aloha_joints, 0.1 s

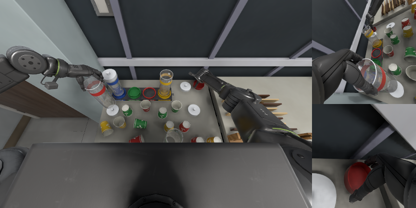R joints 53 27 -75 42 28 -51 83, 639 -343 -23, 0 1 -100, 71 -70 0, 81, tips 12 -13 102, 18 90 104, 3 92 104, -10 92 102, -23 87 86. L joints 71 88 -75 124 100 -52 -21, 415 287 259, 0 0 -100, -61 79 0, 74, tips 12 7 104, 18 -82 106, 3 -78 106, -10 -76 102, -23 -76 91. Torso joints 808. Base. Head 0 63. Camera 117 1 646, 45 0 -89, 0 -100 0
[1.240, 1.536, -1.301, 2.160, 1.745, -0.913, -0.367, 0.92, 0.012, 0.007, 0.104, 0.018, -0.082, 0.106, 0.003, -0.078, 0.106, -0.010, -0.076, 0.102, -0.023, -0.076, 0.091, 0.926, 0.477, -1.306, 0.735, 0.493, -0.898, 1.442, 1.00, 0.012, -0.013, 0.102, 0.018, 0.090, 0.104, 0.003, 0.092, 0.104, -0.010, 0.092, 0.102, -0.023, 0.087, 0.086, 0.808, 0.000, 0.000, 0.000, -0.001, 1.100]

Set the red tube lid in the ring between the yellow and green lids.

[1.240, 1.537, -1.300, 2.160, 1.746, -0.914, -0.367, 0.74, 0.013, -0.023, 0.107, 0.017, -0.067, 0.107, 0.003, -0.067, 0.104, -0.010, -0.075, 0.102, -0.023, -0.077, 0.091, 0.924, 0.471, -1.306, 0.724, 0.489, -0.891, 1.443, 1.00, 0.012, -0.008, 0.104, 0.018, 0.086, 0.105, 0.003, 0.087, 0.105, -0.010, 0.086, 0.102, -0.023, 0.083, 0.088, 0.808, 0.000, 0.000, 0.000, -0.001, 1.098]
